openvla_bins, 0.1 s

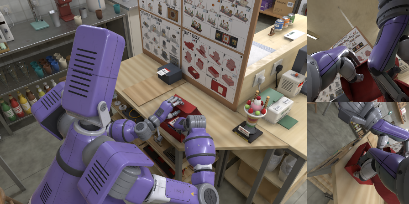R 155 159 1188, 33 54 77, -70 -42 59, 0, tips 15 37 123, 24 53 125, 7 52 124, -10 43 55. L 131 26 1192, 75 -14 64, -23 86 46, 34, tips 15 -22 124, 21 -70 125, 5 -72 125, -12 -69 121. Base. Camera 1800, -6 -75 -66

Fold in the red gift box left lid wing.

128 128 128 128 128 128 0 128 128 128 128 128 128 128 128 128 128 128 128 127 126 125 128 128 128 68 128 128 128 128 128 128 128 128 128 128 128 128 128 128 128
